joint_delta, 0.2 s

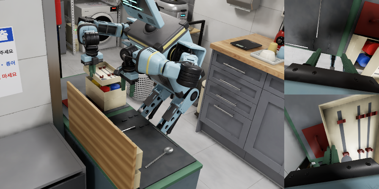R joints 134 17 -90 92 102 -93 -15, 503 -31 181, -1 0 -100, -100 0 1, 2. L joints 138 51 -92 121 103 -93 71, 432 215 175, 0 0 -100, 1 -100 0, 66. Torso joints 327. Base. Camera 1186 1276 903, -54 -68 -49, -80 59 8

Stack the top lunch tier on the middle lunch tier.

R496461505470497500509498 L500500500500500500501500 B500500500
